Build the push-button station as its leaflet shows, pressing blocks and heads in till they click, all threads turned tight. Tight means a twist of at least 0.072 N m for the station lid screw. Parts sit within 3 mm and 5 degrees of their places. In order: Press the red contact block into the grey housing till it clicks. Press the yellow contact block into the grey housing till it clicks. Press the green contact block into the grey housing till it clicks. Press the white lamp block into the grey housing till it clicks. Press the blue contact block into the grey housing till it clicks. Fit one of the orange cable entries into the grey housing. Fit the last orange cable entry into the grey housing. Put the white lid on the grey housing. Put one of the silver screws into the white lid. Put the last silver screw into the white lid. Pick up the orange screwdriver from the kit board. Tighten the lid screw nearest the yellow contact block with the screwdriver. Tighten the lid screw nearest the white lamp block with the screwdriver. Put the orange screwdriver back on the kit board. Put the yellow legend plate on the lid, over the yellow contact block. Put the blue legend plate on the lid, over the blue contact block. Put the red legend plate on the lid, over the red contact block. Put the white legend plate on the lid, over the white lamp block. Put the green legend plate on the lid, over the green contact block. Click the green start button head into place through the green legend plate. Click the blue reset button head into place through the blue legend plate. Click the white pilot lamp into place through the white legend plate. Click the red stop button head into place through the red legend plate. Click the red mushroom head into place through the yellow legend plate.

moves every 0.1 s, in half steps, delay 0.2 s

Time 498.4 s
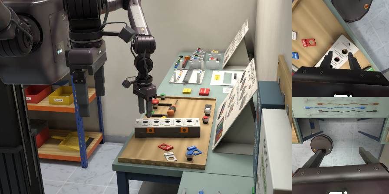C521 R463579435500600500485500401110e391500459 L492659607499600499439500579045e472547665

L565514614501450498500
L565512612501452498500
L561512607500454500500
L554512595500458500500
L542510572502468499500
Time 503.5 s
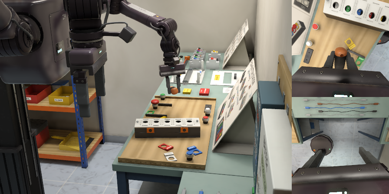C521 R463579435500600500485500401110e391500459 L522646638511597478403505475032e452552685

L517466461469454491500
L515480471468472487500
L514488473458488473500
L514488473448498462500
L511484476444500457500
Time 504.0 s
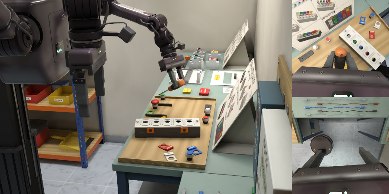C521 R463579435500600500485500401110e391500459 L528637627534582455420500440032e439555691

L511484476442500456500
L510486478446500457500e501524496
L507490481451500459500e526536489
L504492485459500468500e538540484
L501494488471500477500
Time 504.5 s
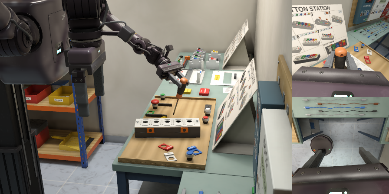C521 R463579435500600500485500401110e391500459 L531634621557532424420500440032e434561692

L498496493484500485500
hold
hold
hold
hold
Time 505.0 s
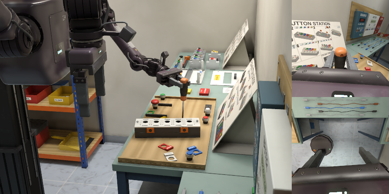C521 R463578435500600500485500401110e391500459 L532633620560514421420501440032e439566690

hold
L498500499498500499500
hold
hold
hold
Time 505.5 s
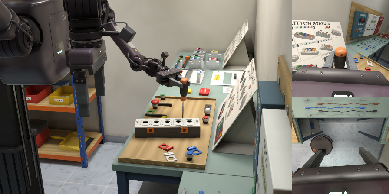C521 R463579435500600500485500401110e391500459 L532633620560513421420500440032e439567690

L498506499500500500507
L498512499
L498512499
L498510501
L498508501
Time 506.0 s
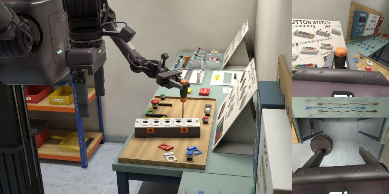C521 R463579435500600500485500401110e391500459 L532636620560513421420500440032e441568689

L498510501502500501500
L494512505509500505500
L491512510516500511500
L486516519524500519500
L481518524532500528500
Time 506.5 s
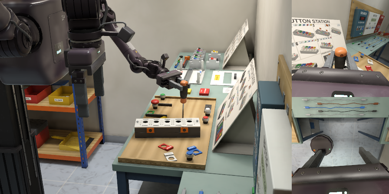C521 R463579435500600500485500401110e391500459 L531636620560518422420501440033e440566690

L480522519542500535500
L484524512549500541500
L490524507554500545500
L491522508560500546500
L489522509561500547500
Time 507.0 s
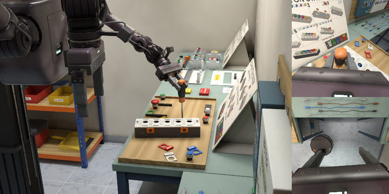C521 R462579435500600500485500401110e391500459 L529639623547562437420500440032e434559693

L488520511561500547500
L488518511563500547500
L489514509561500547500e632472405
L491510508552500538500e611470403
L491506508538500528500e577478420
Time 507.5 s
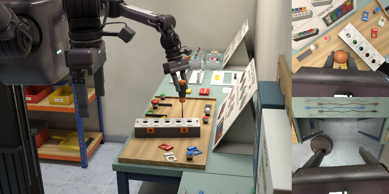C521 R463579435500600500485500401110e391500459 L528641624513598483420500440032e461554678

L491506508522500517500e544484450
hold
hold
hold
L494494505501494502490
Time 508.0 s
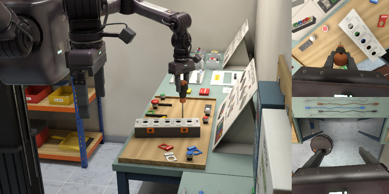C521 R463579434500600500485500401110e390500459 L528641624501600500420501441031e471551668

L495484503501492502500e504486493
L497472497500498500500e502474494
L491468493500502500500e502472492
L486472492500490500500e500468494
L479478492500470500500e497470497
